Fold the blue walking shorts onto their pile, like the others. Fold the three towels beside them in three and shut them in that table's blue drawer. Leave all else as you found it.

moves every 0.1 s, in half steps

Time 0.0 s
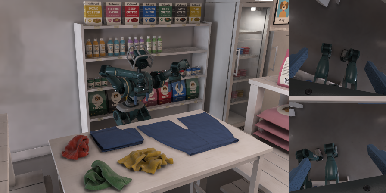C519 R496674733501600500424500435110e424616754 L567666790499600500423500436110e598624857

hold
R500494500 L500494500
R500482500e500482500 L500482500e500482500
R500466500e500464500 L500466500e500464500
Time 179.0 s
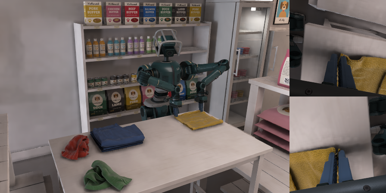C519 R566697719506599488456514589005e500614696 L620698748506599487544486411005e672611794

R508466486 L506466485
R510466480 L508464481
R511466478 L511464478
R512468477502500501500 L513468478503500500500
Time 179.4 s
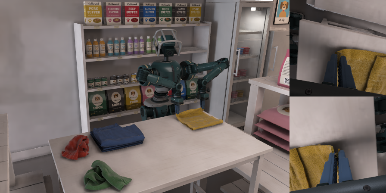C519 R568690716506599488456514589005e499610697 L622690744506599488544486411005e672607795

R513470475503500502500 L513470475506500502500
R514472473507500505500 L515470472508500503500
R516472470508500503500 L516472470508500503500
R518472468508500503500 L518474468508500503500
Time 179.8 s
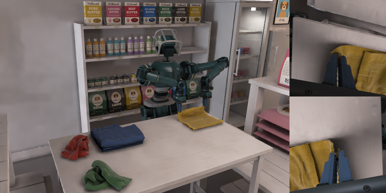C519 R571684710504600493455508589005e498608697 L625684738504600493544492411005e671605795

R517474466507500505500 L519476467508500503500
R517476466507500505500 L518476464507500505500
R518480464507500505500 L520480465508500503500
R518484464507500505500 L520482465508500503500e488494479
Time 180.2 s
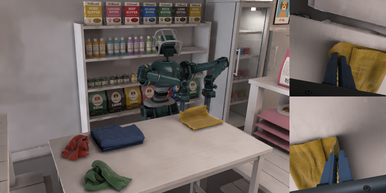C519 R574679702501600498455502589005e500608697 L628679731501600499544498410005e669605792

R520488462509500504500 L520488462508498503500
R518492464508500503500 L521492463508498503500
R518498464507500505500 L520498465509500504500
R517504466508500506500 L519504467509500504500
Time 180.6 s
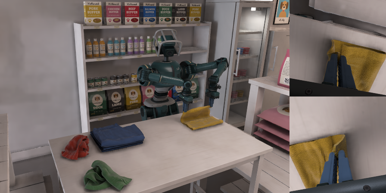C519 R578678695498600505455495589005e504610697 L632678723498600505545506411005e667605786

R518510464508500506500e532512500 L520510465509500504500
R518514464509500504500e534516500 L521514463509500504500
R520518462509500504500e533518502 L521518463508500506500
R518520464508500506500 L518520464508500506500
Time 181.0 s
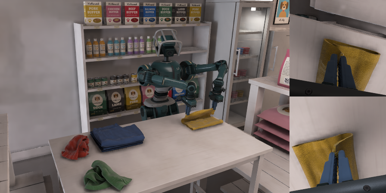C519 R582681687494599512455487588005e511613697 L636681715494599512544513411005e664609779

R517522466508500506500 L517522466508500503500
R517524466507500505500 L518524468508500503500
R516526467508500503500 L518526468509500504500
R515526469508500506500 L518526471509500504500
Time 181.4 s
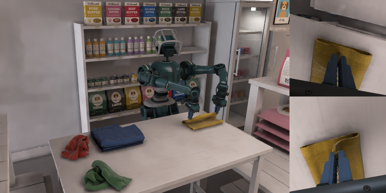C519 R585686680491598519456479587005e520619698 L640686708490598518544521412005e659615771

R514528470508500506500 L516528474509500504500
R513530475507500505500 L515530476508500503500
R511530478505500503500 L512530479508500503500
R508526481505500503500 L510526483506500502500
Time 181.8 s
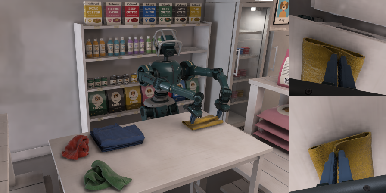C519 R588692675488596524457473586005e530626700 L642692703487596524543527414005e653622764

R506520485505500503500 L508520486504500501500
R504514491 L504514491504500501500
R502508497 L502508497
hold
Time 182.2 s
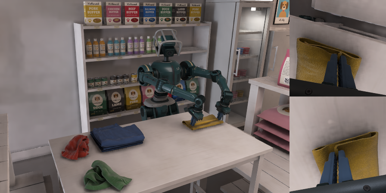C519 R589694674487596526457471585005e535630703 L643694701487596526543529415005e648626760

hold
R498502499 L501502498498500499503
R500502497498500499512 L501502498498500499513
R500504500497500498500 L501502498497500498500
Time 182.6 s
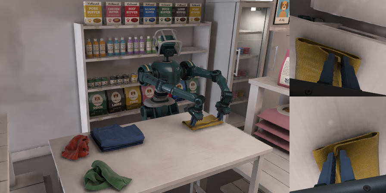C519 R589695674487596525457472586015e535630702 L643695701487596526543528414018e649626760

R502502501495500497520 L501504498494500498516
R501504498492500497500 L501504498492500497500
R502504494491500496506 L502504494489500495506
R510504483486500492500 L508504481484502491500
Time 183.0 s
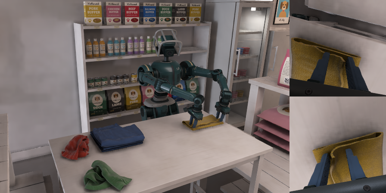C519 R589696673490598519456478587032e532629701 L644696700490598519544521413032e651625762

R516504470481500489500 L518504468480502490500
R520502462477500488500 L521502461477500488500
R521500461477500488505 L521498461477500488504
R518490464478500487500 L518490464477500488500
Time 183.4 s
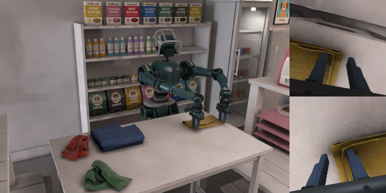C519 R593696665498600503455496589037e530627700 L648696692498600503545503411036e652624763

R515482472479500488500 L515482472481500489500
R507478483484500491500 L509478484486500492500
R501476496 L502476494491500496503e506474509
R496474499495500497500 L498474499494500498500
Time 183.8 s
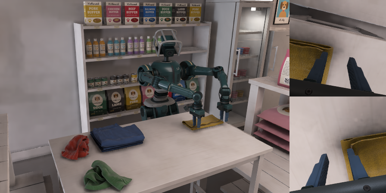C519 R594691662503600494455507589037e527623699 L649691689503600493545492411039e654620765

R493472500495500497503 L497470500495500497500
R491468499 L496468502495500497500
R490464500497500498500 L495466504
R487462501494500498500 L495462504496500499500
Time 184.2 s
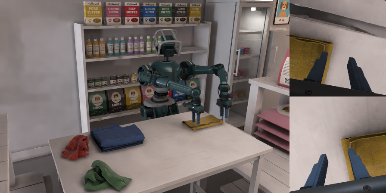C519 R592684662505599490455511589040e522619698 L648684690505599490544489411039e655615768

R483460503494500498503 L491460506494500498503
R480458503497500498500 L490456507495500497500
R479456505497500498500e468466500 L487454511497500498500
R480458508497500498500e470466501 L487456511497500498500
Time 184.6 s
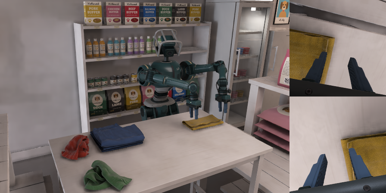C519 R588675663507599486456515588043e516613698 L646675692507599486544485412042e657609771

R480460508497500498500 L489460512497500498500
R483470507498500499500 L490470510
R487478505 L493478507497500500500
L497490505
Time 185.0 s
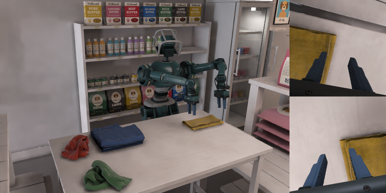C519 R585669664508599485456517588043e510608698 L644669694508598484544482412042e658605774

R499496502
L500500500
R500500500498500499500
hold
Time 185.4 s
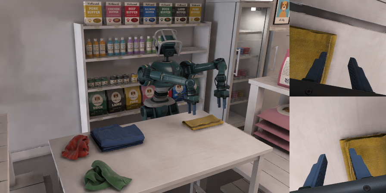C519 R585669664508598485456518588043e510608698 L644669694508598484544482412042e658604775

hold
R500498500500496503500 L497498500501504498503
R500494500500492503503 L494494501503508500500
R500488503500488503500 L492490501503512500500
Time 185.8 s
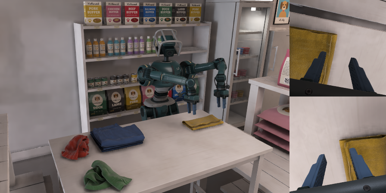C519 R585668665507599485452517586046e510607698 L643668694507599485541483410045e658604774

R498486503500484503500 L490486503504516498500
R498484503499478504500 L488484503504522498500
R496482502499476504500 L485482504504524498503
R498480503499474504500 L485482504504524498500
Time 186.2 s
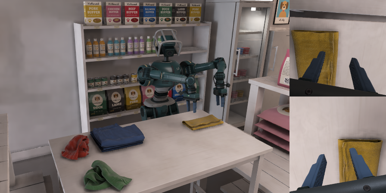C519 R584665665507599486439515578046e510606698 L641665695507599486526485405048e657603774

R498480503501474506504 L483480503504526498500
R498482503501476506500 L484480501504526498500
R499484502501476506504 L486482502505526496500
R497484500501474506500 L486484502505524496500
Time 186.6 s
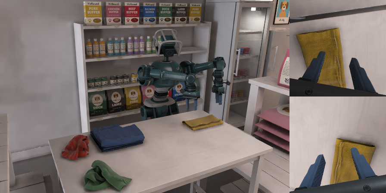C519 R584661666505599488425512565051e510605699 L637661696507599488507488401048e656602774

R497482500500474503500 L486484502504524498504
R496482502499476504500 L486484502504524498500
R497484500501476506500 L486484502506526499500
R497486500501474506500 L487484501507526497500
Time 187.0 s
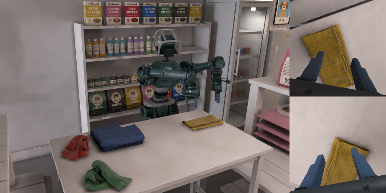C519 R583657666504599489414509550051e511605699 L635657696506599490489491401052e655601773

R497486500501474506504 L488486499505524496500
R497486500499474504500 L487486501504524498500
R498486499499476504500 L488486499504524498504
R498486499499476504500 L488486499502524497500
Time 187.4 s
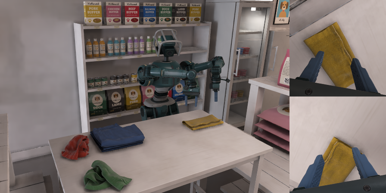C519 R583654666503599490406506534055e511604699 L632654696507599492471494404057e653600772

R498488499499474502500 L488488499502524497500
R497488498499474502500 L488488499501524498500e493490500
R497488498497474500503 L490488497500522497500
R497488498497476500500e496490502 L490488497500520497500
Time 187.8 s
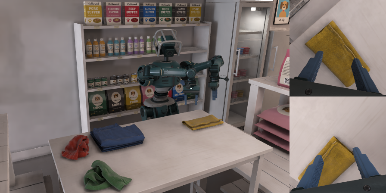C519 R582652666504599489401505515058e511604699 L630652696507599491455495411056e652598771

R497488498497476500500 L488488499500520497503
R498488496496474502500 L490488497500522497500
R498490496496474502500 L490490497500522497500
R498490496497474500500 L491490499500522497500
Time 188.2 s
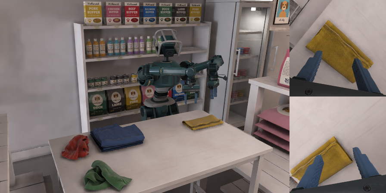C519 R582650665505599487400504497058e510602700 L628650696508599489442496419059e651598771

R497490498497474500503 L491488499500522497500
R497488498497474500500 L490488497500522497500
R496490495499476502504 L490490497500522497503
R497490493499476502500 L490492497500522497500
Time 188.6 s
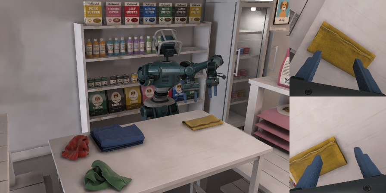C519 R581647664506599487402503478062e508602700 L626647695508599487429497429062e650597771

R496492495497474500500 L490492497500520497500
R496492495496474502500 L490492497500520497500
R496492495496474502500 L491490496500522497500
R497492493497476500500 L492492497501522496500
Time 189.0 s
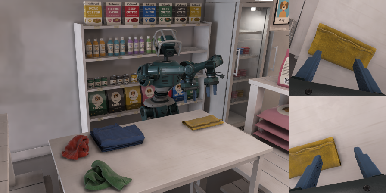C519 R580646663508599486408501460062e507602700 L624645695508599486419498441062e650597771

R496492492497476500503 L492494497501522496503
R497494493497478500500 L492494497500520497500
R498496496497480500500 L494494498500516500500
R498496496499484502500 L497496498500512500500
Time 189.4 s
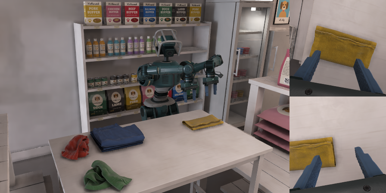C519 R579644662510598486416500446065e506602699 L622644694508599485412499453065e649597770

R498498496500490500500 L497498498501508498500
R500498497500496500500
hold
R500500500
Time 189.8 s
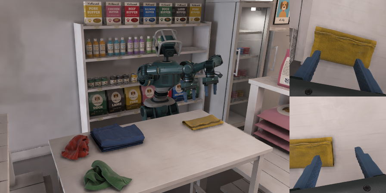C519 R579644661510599486418500443065e506602699 L622644694508599485411500455065e649597770

hold
hold
B500499500
B501497500
B501494499
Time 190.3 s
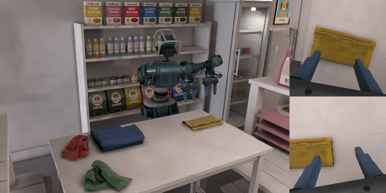C519 R579644661510599486417500444065e505602699 L621644694508599485411500455065e649597770

B502491499
B502489498
B503487498
B504485498
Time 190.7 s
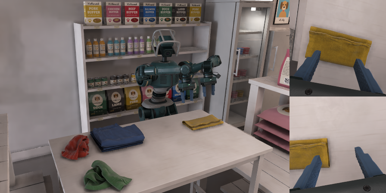C519 R574644658510599486417500444065e501602697 L617644690508599485410500455065e645597766

B504483498
B504481498
B505479498
B505476497
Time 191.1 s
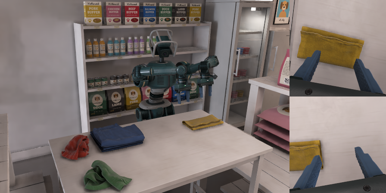C519 R566644652510598486417500445065e495602692 L609644684508599485410500456065e638597761

B506474497
B506473496
B507471496
B507469496
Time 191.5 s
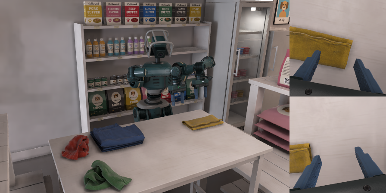C519 R555644644509599486416500446065e484602685 L599644676508599485410500457065e629597752

B507467496
B507466496
B508465496
B508464496
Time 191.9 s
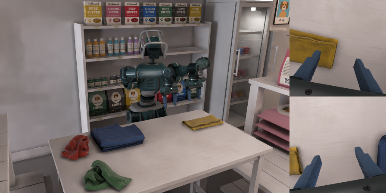C519 R542644635509598485416500447065e471602676 L585644666507599485409500458065e617597742

B508462495
B509461495
B509460495
B509460495
